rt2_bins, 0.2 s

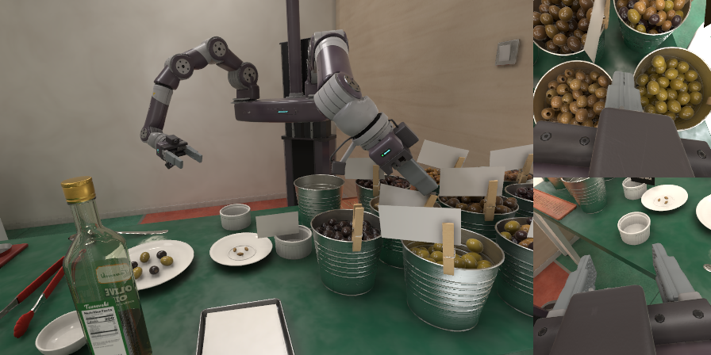R 466 -100 168, 2 94 -34, 100 -3 -1, 68. L 493 606 192, -31 61 -72, 93 34 -12, 0. Camera 1052 690 376, -75 -60 -29, -61 79 -7

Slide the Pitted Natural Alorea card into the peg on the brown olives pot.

0 128 128 128 128 128 128 71 128 128 128 128 128 128 253
